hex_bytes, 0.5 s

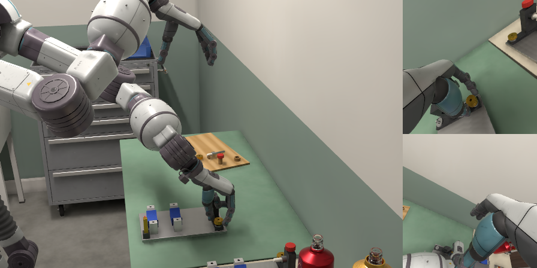R -51 369 1521, 0 100 0, 100 0 3, 119, tips 21 -14 152, 30 130 154, 6 130 155. L 39 843 1420, 0 100 1, -98 0 -18, 5, tips 4 -40 153, 40 -76 155, 9 -56 87. Camera 892, -1 37 93, 100 2 0

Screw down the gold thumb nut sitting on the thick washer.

7FD7FF800800800801000800800800800800800800800800803801800800800801FFF8BA7A77EA7648637E3800800800
